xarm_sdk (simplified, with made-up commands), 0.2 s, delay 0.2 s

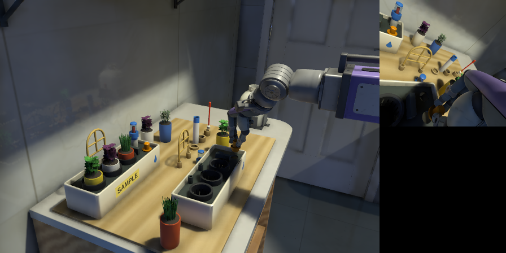R 646 67 122, 1 0 -100, 92 -40 1, 8, tips 15 35 122, 23 59 122, 6 59 123, -8 28 65, -17 31 56. Camera 230 766 519, 59 -70 -41, -75 -66 3
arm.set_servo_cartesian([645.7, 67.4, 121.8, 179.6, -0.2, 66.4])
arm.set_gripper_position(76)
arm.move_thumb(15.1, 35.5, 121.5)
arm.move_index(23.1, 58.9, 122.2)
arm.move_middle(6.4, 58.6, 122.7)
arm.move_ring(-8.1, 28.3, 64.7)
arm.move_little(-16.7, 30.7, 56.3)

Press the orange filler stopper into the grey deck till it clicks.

arm.set_servo_cartesian([646.0, 67.5, 116.4, 179.8, -0.3, 66.4])
arm.set_gripper_position(0)
arm.move_thumb(15.0, 48.6, 116.5)
arm.move_index(22.1, 53.5, 120.2)
arm.move_middle(5.3, 50.7, 118.8)
arm.move_ring(-8.4, 28.5, 63.6)
arm.move_little(-16.0, 30.8, 56.9)
